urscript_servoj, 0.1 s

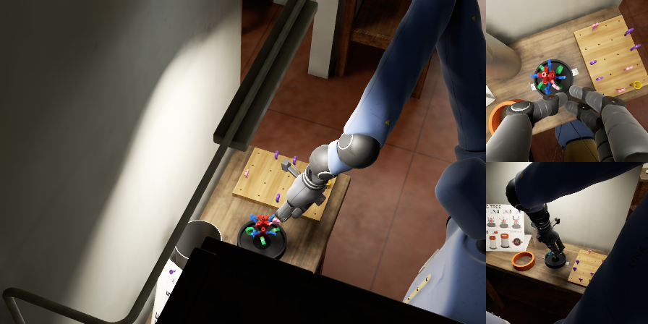R joints 150 19 -110 135 -59 26 -49, 510 0 134, 29 -4 -96, -26 -96 -4, 0, tips 0 -11 174, 15 13 178, -15 7 176. Torso joints 458. Camera 110 1013 1655, 30 -56 -78, -87 -49 2
servoj([2.6261, 0.3276, -1.9246, 2.3549, -1.0360, 0.4623, -0.8639])
rq_move(255)
set_thumb([0.000, -0.011, 0.174])
set_index([0.015, 0.013, 0.178])
set_middle([-0.015, 0.007, 0.176])
set_torso([0.458])

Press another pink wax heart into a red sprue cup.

servoj([2.6313, 0.4643, -1.9546, 2.3566, -0.9971, 0.5061, -0.7282])
rq_move(247)
set_thumb([0.000, -0.014, 0.176])
set_index([0.015, 0.014, 0.178])
set_middle([-0.015, 0.013, 0.178])
set_torso([0.457])
